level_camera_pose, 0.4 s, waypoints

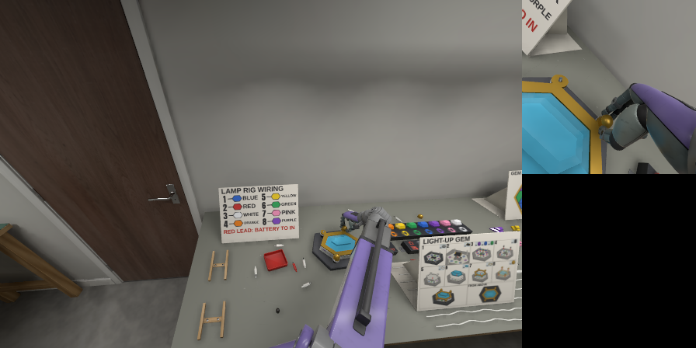R 447 765 596, 0 100 -1, -29 1 96, 17, tips 15 31 122, 24 63 123, 6 64 123, -8 30 72, -17 31 63. Base. Camera 1703, 0 57 82, 100 0 0
R612691399500600499471501596017t500500500i500500500m500500500r500500500l500500500 B500500500

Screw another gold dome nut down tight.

R612691399500600499556500583002t502513496i498493499m500493497r500498494l501500496
